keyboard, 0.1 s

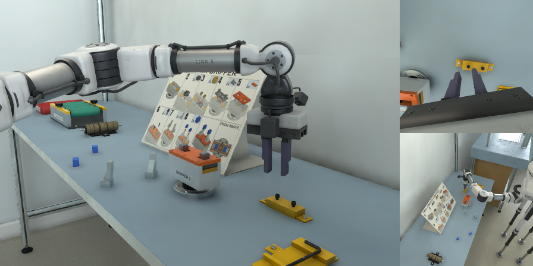R 159 256 742, 5 100 3, 83 -2 -55, 26. Base. Camera 1141, 0 24 97, 100 0 0

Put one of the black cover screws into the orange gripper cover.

> d1 f7 s1 q2
